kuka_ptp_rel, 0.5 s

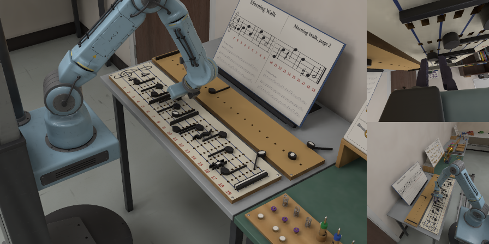R joints 19 38 -1 119 31 59 13, 470 -35 30, -3 61 -79, -100 -3 1, 20. Torso joints 434. Base. Camera -311 -1283 1038, 42 67 -61, 84 -54 -1

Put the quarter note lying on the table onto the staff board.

PTP_REL {A1 0.11, A2 0.65, A3 0.11, A4 0.06, A5 0.57, A6 -0.62, A7 -0.47}
GRIP(15.8)
